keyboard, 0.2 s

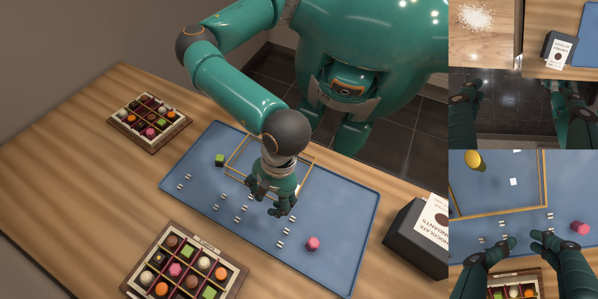R 88 539 261, 0 100 0, 79 1 -61, 21, tips 0 -20 145, 12 19 147, -12 19 147. L 602 319 189, 0 100 0, -85 0 52, 126, tips 0 75 145, 12 -74 147, -12 -74 147. Base. Camera 614, -1 80 60, 100 1 0

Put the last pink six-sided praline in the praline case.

R> d37 f4 s28
